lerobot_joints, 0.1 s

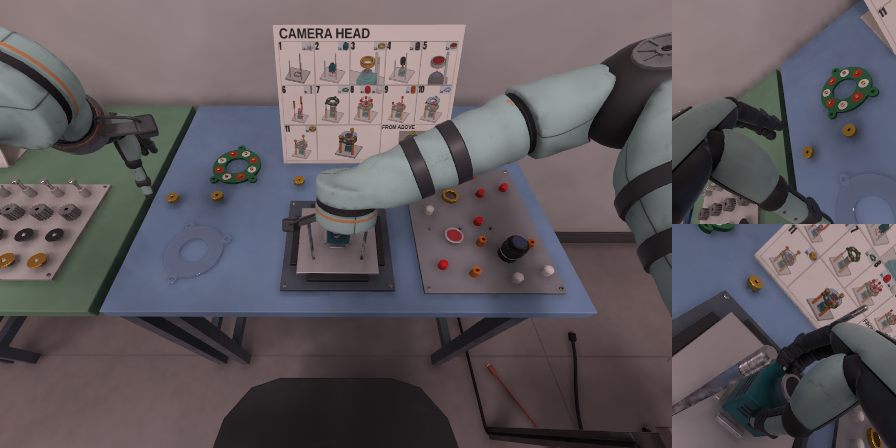R joints 103 34 -99 114 -153 89 -94, 448 -2 67, -1 -1 -100, 100 0 -1, 38, tips 14 11 104, 21 62 105, 5 62 105. L joints 92 91 -75 133 97 -96 116, 447 286 206, 0 0 -100, -94 -34 0, 81, tips 13 10 103, 18 -89 104, 3 -90 105. Torso joints 250. Base. Head 0 48. Camera 132 2 508, 57 0 -82, 0 -100 0
{"right_j1.pos": 103.0, "right_j2.pos": 34.1, "right_j3.pos": -99.0, "right_j4.pos": 114.3, "right_j5.pos": -153.5, "right_j6.pos": 89.3, "right_j7.pos": -93.7, "right_grip.pos": 48, "right_thumb_x.pos": 13.5, "right_thumb_y.pos": 11.2, "right_thumb_z.pos": 104.5, "right_index_x.pos": 20.7, "right_index_y.pos": 62.2, "right_index_z.pos": 105.3, "right_middle_x.pos": 5.1, "right_middle_y.pos": 62.2, "right_middle_z.pos": 105.3, "left_j1.pos": 92.4, "left_j2.pos": 91.3, "left_j3.pos": -75.0, "left_j4.pos": 132.6, "left_j5.pos": 96.8, "left_j6.pos": -95.7, "left_j7.pos": 115.6, "left_grip.pos": 100, "left_thumb_x.pos": 12.7, "left_thumb_y.pos": 10.3, "left_thumb_z.pos": 103.3, "left_index_x.pos": 17.8, "left_index_y.pos": -89.0, "left_index_z.pos": 104.3, "left_middle_x.pos": 3.4, "left_middle_y.pos": -89.5, "left_middle_z.pos": 105.2, "t1.pos": 250.5, "forward.pos": 0.0, "left.pos": 0.0, "turn_left.pos": 0.0, "pan.pos": -0.1, "tilt.pos": 48.0}

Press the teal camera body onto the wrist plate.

{"right_j1.pos": 103.0, "right_j2.pos": 33.9, "right_j3.pos": -99.1, "right_j4.pos": 114.1, "right_j5.pos": -153.4, "right_j6.pos": 89.2, "right_j7.pos": -93.9, "right_grip.pos": 29, "right_thumb_x.pos": 15.4, "right_thumb_y.pos": 34.3, "right_thumb_z.pos": 99.5, "right_index_x.pos": 19.2, "right_index_y.pos": 49.3, "right_index_z.pos": 102.4, "right_middle_x.pos": 4.6, "right_middle_y.pos": 51.4, "right_middle_z.pos": 102.1, "left_j1.pos": 92.4, "left_j2.pos": 91.3, "left_j3.pos": -75.0, "left_j4.pos": 132.7, "left_j5.pos": 96.8, "left_j6.pos": -95.6, "left_j7.pos": 115.6, "left_grip.pos": 100, "left_thumb_x.pos": 12.7, "left_thumb_y.pos": 10.3, "left_thumb_z.pos": 103.3, "left_index_x.pos": 17.8, "left_index_y.pos": -89.0, "left_index_z.pos": 104.3, "left_middle_x.pos": 3.4, "left_middle_y.pos": -89.5, "left_middle_z.pos": 105.2, "t1.pos": 250.5, "forward.pos": 0.0, "left.pos": 0.0, "turn_left.pos": 0.0, "pan.pos": -0.1, "tilt.pos": 48.0}
